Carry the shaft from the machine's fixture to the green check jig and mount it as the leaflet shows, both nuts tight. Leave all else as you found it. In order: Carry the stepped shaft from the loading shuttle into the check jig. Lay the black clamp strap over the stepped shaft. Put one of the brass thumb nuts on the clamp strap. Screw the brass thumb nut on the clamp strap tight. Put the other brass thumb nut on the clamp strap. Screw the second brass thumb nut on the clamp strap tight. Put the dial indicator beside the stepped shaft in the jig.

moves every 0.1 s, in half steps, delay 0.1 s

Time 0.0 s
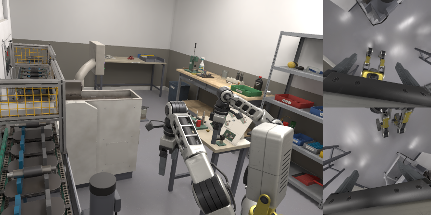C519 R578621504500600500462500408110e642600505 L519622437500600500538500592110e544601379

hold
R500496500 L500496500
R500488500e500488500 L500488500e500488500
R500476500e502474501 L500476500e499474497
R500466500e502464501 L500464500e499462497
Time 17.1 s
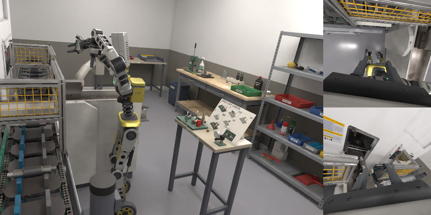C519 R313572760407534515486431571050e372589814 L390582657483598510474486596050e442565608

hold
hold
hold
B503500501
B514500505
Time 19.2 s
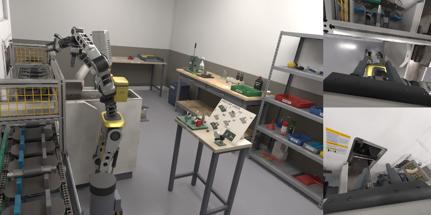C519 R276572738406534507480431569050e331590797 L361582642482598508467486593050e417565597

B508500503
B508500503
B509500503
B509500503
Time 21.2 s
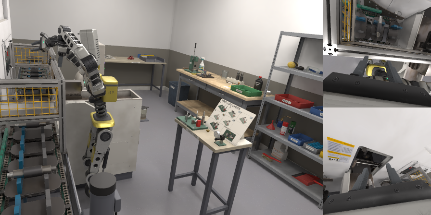C519 R255573724406534503477431568050e307590785 L345582632482598507462486591050e403565590

B506500502
B505500502
B504500501
B503500501
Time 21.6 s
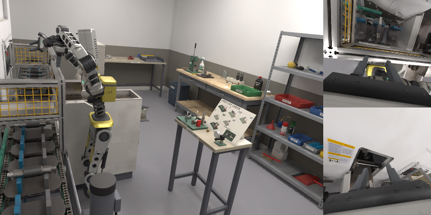C519 R253572723406534502477431568050e305590784 L343582631482598507462486591050e402565589

B502500501
B502500500
hold
hold
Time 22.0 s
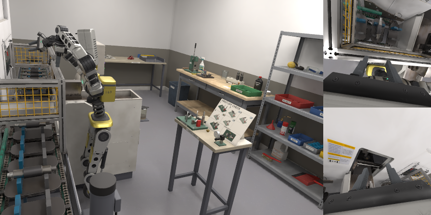C519 R252572722406534502477431568050e304590784 L342582631482598507462486591050e401565589

hold
hold
hold
hold
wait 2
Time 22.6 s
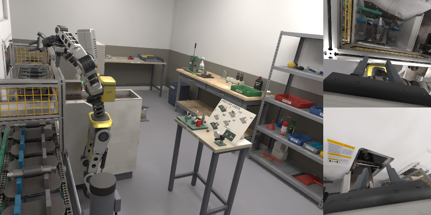C519 R252572722406534502477431568050e304590784 L342582631482598507462486591050e401565589

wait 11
R484512523500506500500
R465526549500514500500
R447540571500520500500
R437548585500522500500
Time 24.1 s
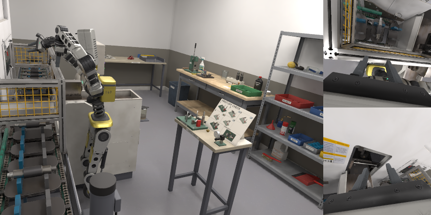C519 R245578732407534511483431570050e305594788 L342582631482598507462486591050e401565589

R435550592500524500500
R437554593500524500500
R442562586501522498500
R449574579501518496500
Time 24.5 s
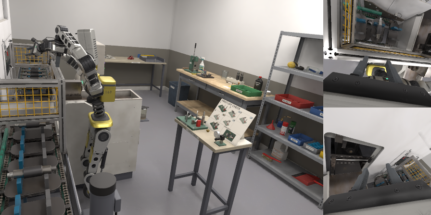C519 R231590751410535527495430572050e308603795 L342582631482598507462486591050e401565589

R463586562501512491500
R477596545502506487526
R490604529502502482500
R498608521502498479500
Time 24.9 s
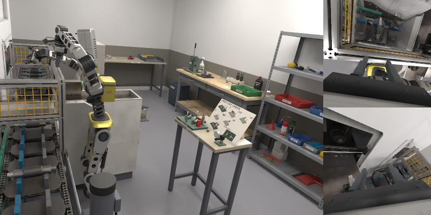C519 R225611762416543533492430571076e311611800 L342582631482598507462486591050e401565589

R504610512500498478500e518518517
R505612506500498478500e512510511
R510604500500498478500
R514598497500498478500
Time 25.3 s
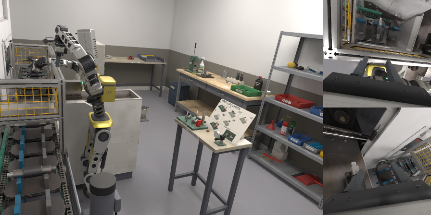C519 R227635764423556532480432570076e314614802 L342582631482598507462486591050e401565589

R517584497501498481500
R518570495500498486500
R521564495502500487500
R521562495503500488500
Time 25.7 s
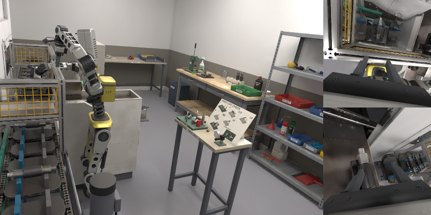C519 R231652763430564532471434570076e314616802 L342582631482598507462486591050e401565589

R519558494503500488500
R518552495502500489500
R511530498500500493500
hold
